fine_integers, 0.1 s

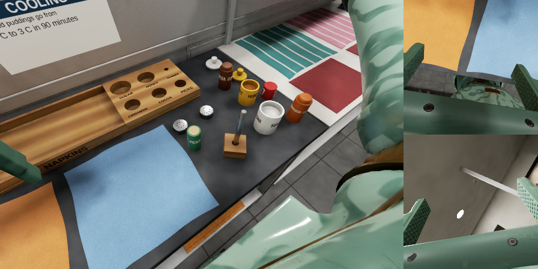R 429 -371 711, 42 66 63, 65 27 -71, 110. L 388 138 181, 0 0 -100, 0 -100 0, 110. Base. Head -34 54. Camera 198 -41 386, 48 -33 -81, -57 -82 0
42893,-37068,71061,-9227,716,-9125,11000,38835,13798,18123,31405,12,7,11000,0,0,0,-6011,9487

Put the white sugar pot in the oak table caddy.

43581,-38476,66492,-11697,1325,-8750,11000,38854,13818,18097,31415,10,10,11000,-9,-1,0,-6007,9482
